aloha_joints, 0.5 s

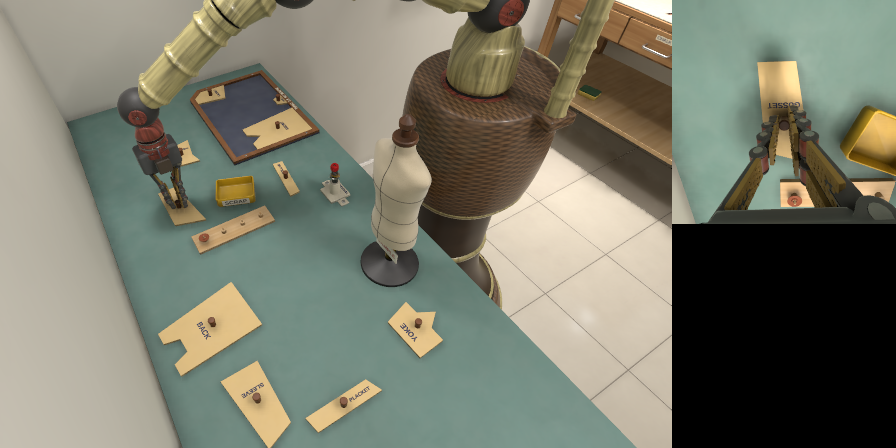R joints 14 68 9 51 0 52 -110, 799 -186 32, 0 0 -100, -99 -11 0, 12. Torso joints 332. Base. Camera 790 725 852, -29 -59 -75, -89 45 -1
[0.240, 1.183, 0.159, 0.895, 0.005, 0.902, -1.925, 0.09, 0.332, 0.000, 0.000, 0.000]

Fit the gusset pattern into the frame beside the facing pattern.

[0.264, 1.095, 0.175, 0.964, 0.006, 0.904, -1.923, 0.05, 0.332, 0.000, 0.000, 0.000]
